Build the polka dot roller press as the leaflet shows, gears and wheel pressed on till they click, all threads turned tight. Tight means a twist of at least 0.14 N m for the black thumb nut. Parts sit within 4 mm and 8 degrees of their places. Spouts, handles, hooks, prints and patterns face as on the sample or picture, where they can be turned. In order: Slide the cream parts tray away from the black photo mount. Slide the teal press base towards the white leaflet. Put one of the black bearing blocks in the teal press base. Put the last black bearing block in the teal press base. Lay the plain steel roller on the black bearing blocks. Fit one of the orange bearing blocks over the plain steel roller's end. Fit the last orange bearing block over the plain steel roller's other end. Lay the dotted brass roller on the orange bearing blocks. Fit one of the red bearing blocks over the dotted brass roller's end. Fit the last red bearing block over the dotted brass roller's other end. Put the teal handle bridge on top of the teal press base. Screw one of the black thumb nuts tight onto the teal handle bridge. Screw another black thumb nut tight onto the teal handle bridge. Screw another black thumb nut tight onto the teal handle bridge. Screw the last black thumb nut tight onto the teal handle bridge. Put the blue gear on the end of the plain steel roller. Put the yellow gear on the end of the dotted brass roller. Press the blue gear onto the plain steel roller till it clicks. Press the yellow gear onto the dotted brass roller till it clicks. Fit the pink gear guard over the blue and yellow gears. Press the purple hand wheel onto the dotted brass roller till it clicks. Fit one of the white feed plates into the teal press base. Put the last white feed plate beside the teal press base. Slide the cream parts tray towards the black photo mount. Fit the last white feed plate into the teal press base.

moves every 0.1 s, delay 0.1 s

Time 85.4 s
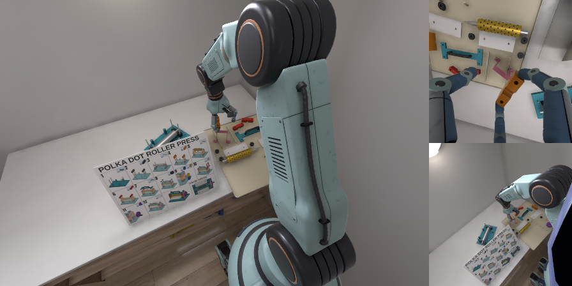C554 R499638383517598506403518482080t500447646i539521646m459521647e522529313 E474554

R441494518502479499500
R441496518502478498500
R441498517502477498500
R442502517503475497500
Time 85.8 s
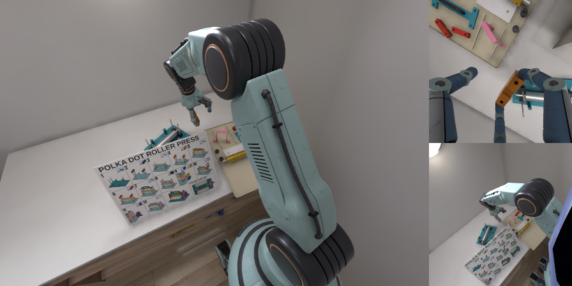C554 R473636390518597514416523451080t500447646i539521646m459521647e509538316 E474554

R444506517503474496500
R453510514503477496500
R464513511502480497500
R478512507502486497500
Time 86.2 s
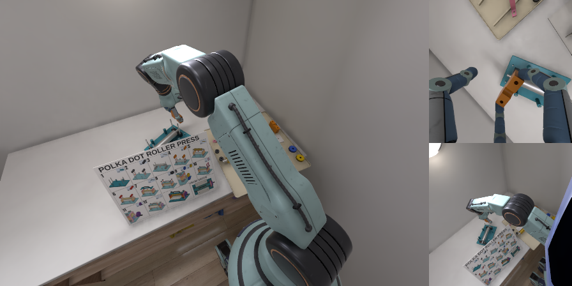C554 R454641396518596523438529427080t500447646i539521646m459521647e498552319 E474554

R489509504501492498500
R495505502501496500500
hold
hold
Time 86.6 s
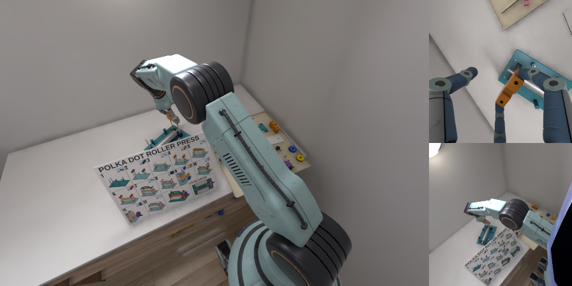C554 R452643397518595525442531424080t500447646i539521646m459521647e495555320 E474554

hold
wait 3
R500501500
R500502500
R500503500499499500500
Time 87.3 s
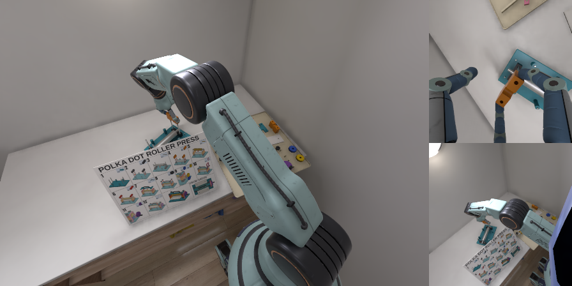C554 R452643397517595525442530424080t500447646i539521646m459521647e495555320 E474554

R500504500
R500504500
R500504500
R500506500
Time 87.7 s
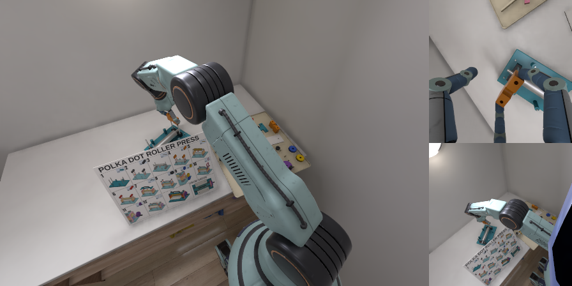C554 R452645397517595524443530424080t500447646i539521646m459521647e495555320 E474554

R500510500
R500517500
R500524500
R500528500
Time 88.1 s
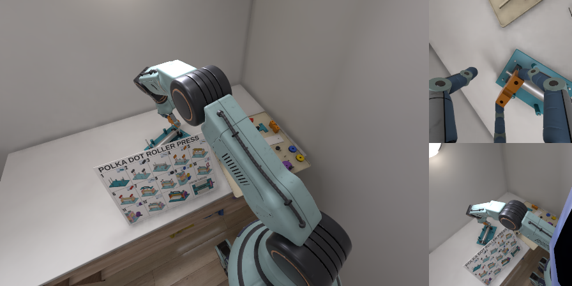C554 R452652397517595524443530424080t500447646i539521646m459521647e494559322 E474554

R500529500
R500525500
R500518500
R500510500
